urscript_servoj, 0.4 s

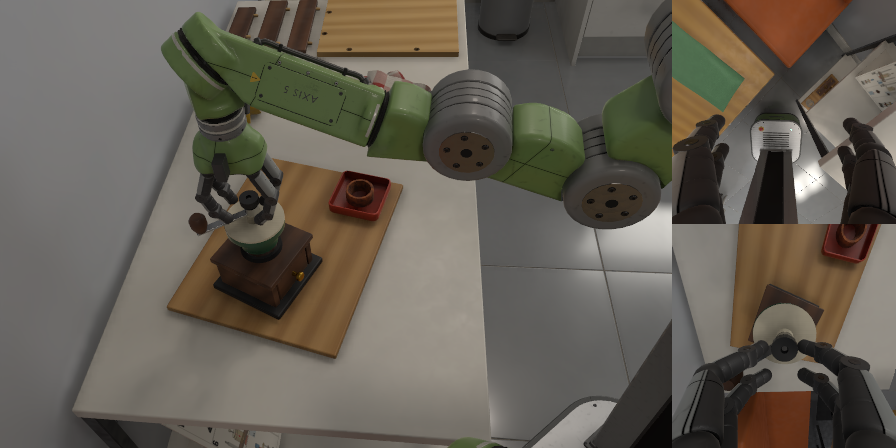R joints 47 20 76 14 123 144 -61, 437 -580 204, 0 0 -100, -73 68 0, 31, tips 19 -24 146, 18 23 147, -18 23 146, -18 -23 147. L joints -30 9 76 24 127 139 -112, 512 -57 146, 0 0 -100, 0 -100 0, 126, tips 18 74 147, 18 -74 147, -18 -74 147, -18 74 147. Torso joints 757. Base. Camera 644 -6 832, -35 -56 -76, -80 59 -7
servoj([0.8207, 0.3567, 1.3313, 0.2526, 2.1477, 2.5110, -1.0654]) # right
rq_move(192) # right
set_thumb([0.019, -0.024, 0.146]) # right
set_index([0.018, 0.023, 0.147]) # right
set_middle([-0.018, 0.023, 0.146]) # right
set_ring([-0.018, -0.023, 0.147]) # right
servoj([-0.5310, 0.1590, 1.3196, 0.4128, 2.2174, 2.4210, -1.9629]) # left
rq_move(0) # left
set_thumb([0.018, 0.074, 0.147]) # left
set_index([0.018, -0.074, 0.147]) # left
set_middle([-0.018, -0.074, 0.147]) # left
set_ring([-0.018, 0.074, 0.147]) # left
set_torso([0.757])
set_base([0.000, 0.000, 0.0000])

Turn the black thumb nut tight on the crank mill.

servoj([0.8379, 0.2727, 1.4184, 0.2553, 2.1365, 2.5243, -2.0593]) # right
rq_move(208) # right
set_thumb([0.019, -0.017, 0.146]) # right
set_index([0.018, 0.021, 0.146]) # right
set_middle([-0.018, 0.017, 0.146]) # right
set_ring([-0.018, -0.014, 0.147]) # right
servoj([-0.5313, 0.1590, 1.3135, 0.4165, 2.2211, 2.4157, -1.9586]) # left
set_torso([0.758])
